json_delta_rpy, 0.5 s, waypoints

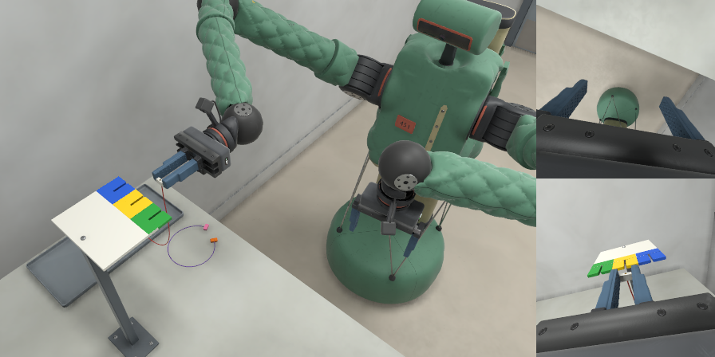R 952 -300 408, 99 -16 -2, -16 -99 -2, 19. L 741 74 257, 0 0 -100, 0 -100 0, 110. Camera 1325 153 983, -59 -36 -72, -53 85 2

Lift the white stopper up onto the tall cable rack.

{"right": {"position": {"x": 3.1, "y": -1.4, "z": 8.2}, "rotation": {"roll": -1.6, "pitch": -0.9, "yaw": 1.1}, "grip": 0.09}, "left": {"position": {"x": 0.2, "y": 0.2, "z": -0.2}}}
